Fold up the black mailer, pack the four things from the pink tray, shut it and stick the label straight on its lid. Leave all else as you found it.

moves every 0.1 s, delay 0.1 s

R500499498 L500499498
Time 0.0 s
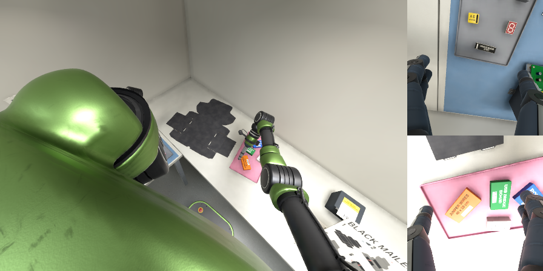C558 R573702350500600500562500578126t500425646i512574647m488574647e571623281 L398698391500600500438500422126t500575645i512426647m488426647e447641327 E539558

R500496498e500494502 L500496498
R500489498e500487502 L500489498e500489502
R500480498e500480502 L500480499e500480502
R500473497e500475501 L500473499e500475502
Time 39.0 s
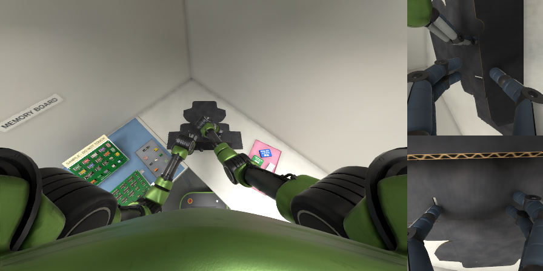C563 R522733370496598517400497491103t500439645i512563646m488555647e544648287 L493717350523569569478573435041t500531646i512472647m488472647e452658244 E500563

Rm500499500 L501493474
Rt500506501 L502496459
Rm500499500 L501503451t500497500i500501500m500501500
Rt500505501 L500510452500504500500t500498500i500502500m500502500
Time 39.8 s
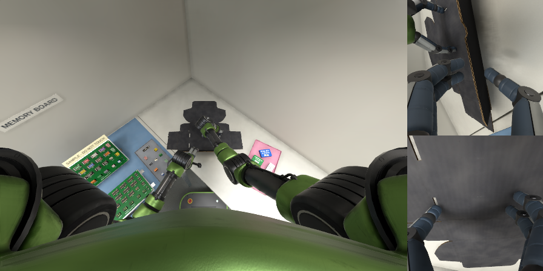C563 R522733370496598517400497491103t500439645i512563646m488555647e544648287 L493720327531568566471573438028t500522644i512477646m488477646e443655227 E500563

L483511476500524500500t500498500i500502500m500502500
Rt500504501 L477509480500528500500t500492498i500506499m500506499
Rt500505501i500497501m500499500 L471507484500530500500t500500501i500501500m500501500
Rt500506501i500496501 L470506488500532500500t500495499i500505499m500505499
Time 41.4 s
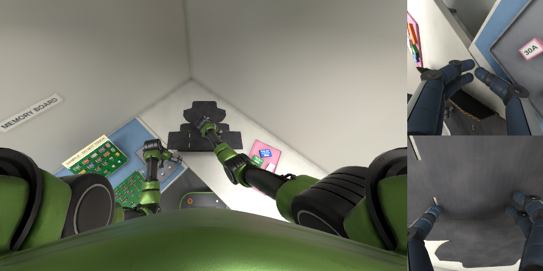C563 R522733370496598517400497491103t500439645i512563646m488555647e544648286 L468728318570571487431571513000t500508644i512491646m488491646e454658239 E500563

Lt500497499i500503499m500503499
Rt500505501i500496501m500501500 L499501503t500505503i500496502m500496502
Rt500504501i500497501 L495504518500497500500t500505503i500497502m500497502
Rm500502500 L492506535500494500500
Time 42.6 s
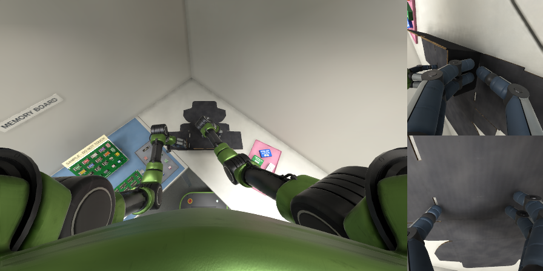C563 R522733370496598517400498491102t500439645i512564646m488554647e544648286 L476726344571571500429571500002t500510646i512491646m488492646e452657260 E500563

Rt500505501i500497502m500501500 L547505486500520500500
Rt500504501i500497501m500502500 L539510485500522500500i500496502
Ri500498501 L524508489500517500500i500496502
L512505494i500496501
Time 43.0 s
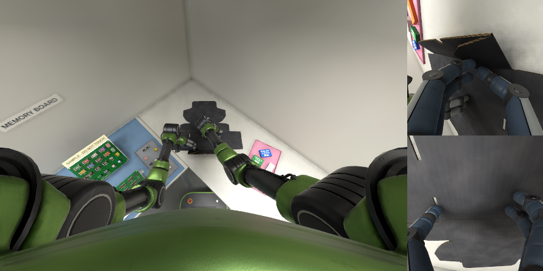C563 R522733370496598517400497491102t500439645i512564646m488554647e544648286 L491727340569571484431570515002t500510646i512492646m488491647e454657262 E500563

Rt500505501i500497501 Li500497501
Ri500496501m500499500
Rt500506501 L500500499i500501500
Lt500502500m500499500
Rm500499500 L490496500500493500500t500503500i500500499m500498500
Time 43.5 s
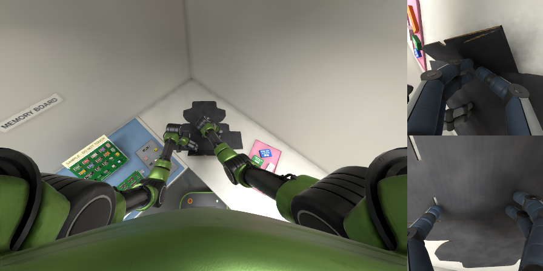C563 R522733370496598517400498491103t500439645i512564646m488555647e544648286 L492728340568571481432570519003t500510645i512489647m488491647e455657263 E500563

L473489501500483500500i500500499m500499500
Rt500505501 L457485500500477500500t500506501i500496500m500496500
Rt500504501i500496501m500501500 L447487496500478500500t500502500i500498500m500499500
Ri500497501 L447492500501485499500t500505500i500493500m500494500
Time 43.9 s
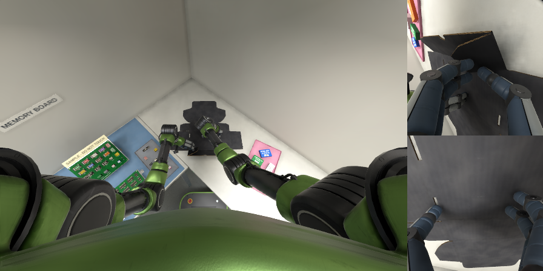C563 R522733369496598517400498491102t500440645i512564646m488554647e543648286 L485725340570571492430570508007t500513645i512489646m488489647e453657258 E500563

Rt500503501 L451496511502492499500t500501500i500498500m500498500
Rm500501500 L458498531503497499500t500505500i500494500m500493500
Rt500504501 L463499551504500499500t500501500i500499500m500498500
Rt500505501i500497501m500499500 L470500564505500499500t500506500i500494500m500493500
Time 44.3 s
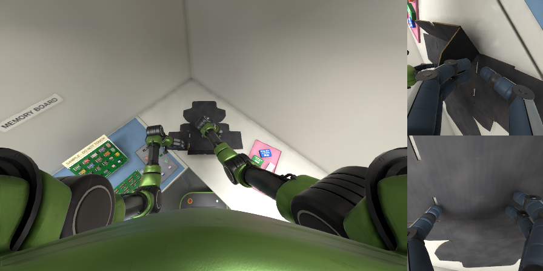C563 R522733370496598517400498491103t500439645i512563646m488555647e544648287 L468723344571570503430571500015t500517646i512484647m488485647e452658258 E500563

Rt500506501i500496502 L477500568505500498500t500502500i500499500m500498500
Rt500507501i500495502m500498500 L486501561505500499500t500507500i500493500m500493500
L494501551505500500500t500502500i500498500m500498500
L500502542504500500500t500507500i500492500m500493500
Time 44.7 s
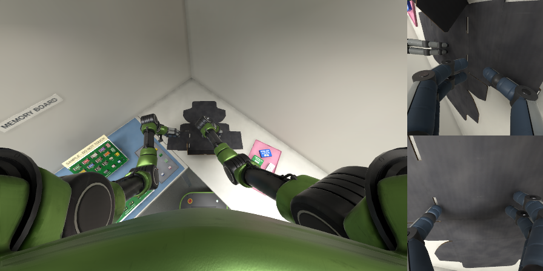C563 R522733369496598517400497491102t500439645i512564646m488554647e544648286 L459723365573568506432573504024t500521646i512481647m488480647e447652279 E500563

Rt500506501i500496501 L504502538503500500500t500502500i500498500m500498500
Rm500501500 L506503533503499500500t500507500i500492500m500492500
Rt500505501 L507505528503499501500t500502500i500498500m500498500
L508509519503500501500t500505500i500494500m500494500
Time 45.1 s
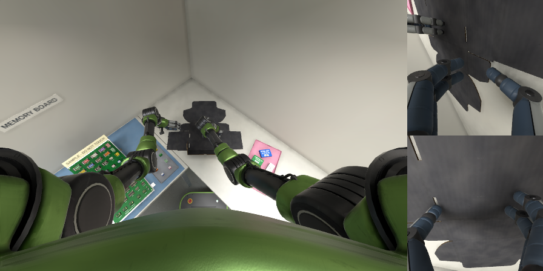C563 R522733369496598517400497491102t500440645i512564646m488553647e544648286 L459724380574567509432573507034t500526646i512475647m488475647e445645293 E500563

Ri500497501 L510514511i500497500m500497500
L510513505
L511508502
L511503500
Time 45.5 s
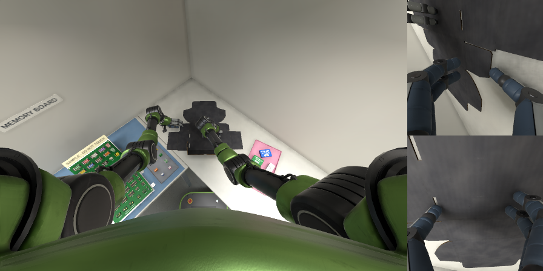C563 R522733369496598517400497491102t500439645i512564646m488554647e544648286 L462728385573567510432573509044t500531646i512470647m488470647e445641300 E500563

L511501499t500502500
L509501498t500503500
hold
L505498499t500503501
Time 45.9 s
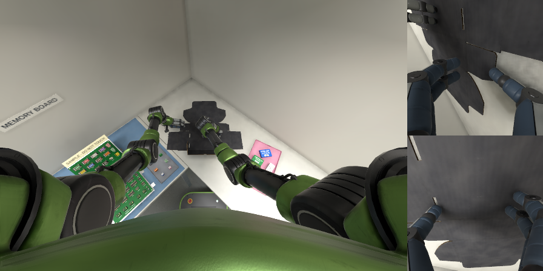C563 R522733370496598517400497491102t500439645i512563646m488554647e544648286 L465729385573568510431572509043t500530645i512470647m488470647e446641301 E500563

Ri500496501 L505493499500500499500
Rt500506501 L506485499
L508477499
L513471499t500497500
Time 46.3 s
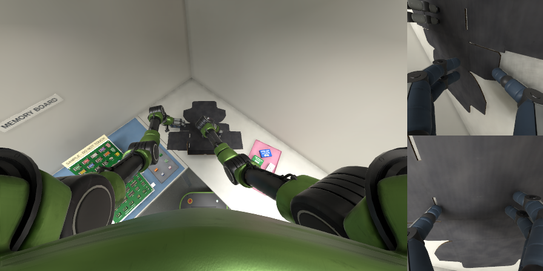C563 R522733369496598517400497491102t500439645i512563646m488554647e544648286 L466727385573568510431572509049t500536646i512470647m488470647e447642299 E500563

L521467499t500499500i500501500m500501500
L530469499t500495499i500503499m500503499
Rt500506501i500497501 L539474499t500490498i500506499m500506499
Ri500498501 L545484499t500489498m500506499
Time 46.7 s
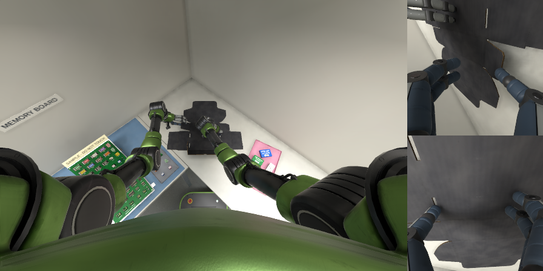C563 R523733369496598517400497491103t500438645i512562646m488554647e544648286 L471717386572569511431571509052t500539646i512471647m488471647e450645294 E500563

Rt500506501 L548496498t500491499i500505499m500506499
Rm500501500 L546507498t500494500i500507499m500507499
L542516498t500496500i500508499m500508499
Rt500504501i500498501 L536525498t500497500i500508499m500508499
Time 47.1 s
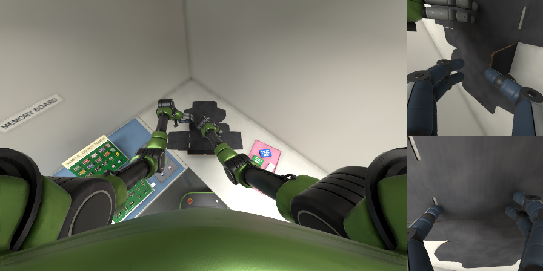C563 R522733369496598517400497491103t500439645i512563646m488554647e544648286 L485713386572568511431572509028t500522642i512477645m488477645e454646294 E500563

Rm500501500 L530531498t500496500i500508499m500508499
L522534499t500495500i500508499m500507499
L515532500t500494499i500506499m500506499
Rt500505501 L509524499t500506503i500493502m500493502
